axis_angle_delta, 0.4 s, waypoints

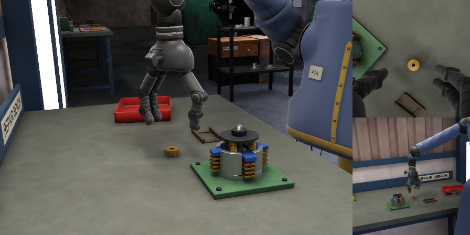R 752 91 92, 0 0 -100, 44 -90 0, 92, tips 0 -59 177, 15 56 178, -15 56 178. Base. Camera 1172 902 347, -45 -85 -27, -88 48 -4

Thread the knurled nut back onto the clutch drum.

position: 0.0 -0.4 -3.6; rotation: -0.16 -0.74 0.66 0.8; gripper: 9.2; thumb: 0.0 0.0 0.0; index: 0.0 0.0 0.0; middle: 0.0 0.0 0.0
base: 0.0 0.0 0.0
